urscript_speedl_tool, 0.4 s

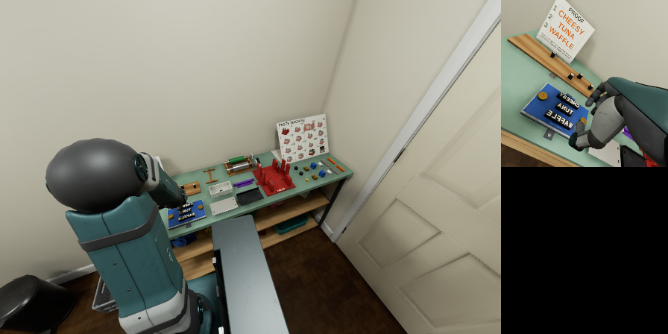R -317 654 461, -4 100 0, -27 -1 96, 22, tips 17 21 106, 17 72 108, 6 44 74. Base. Head -105 41. Camera 797, 0 66 75, 100 0 0

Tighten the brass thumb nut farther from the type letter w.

speedl(in_tool([-0.029, -0.017, -0.021, 0.01, -0.07, -0.03]), a=5)
rq_move(196)
set_thumb([0.000, 0.000, 0.000])
set_index([0.000, 0.000, 0.000])
set_middle([0.000, 0.000, 0.000])
set_base([0.000, 0.000, 0.000])
set_head([0.00, 0.00])
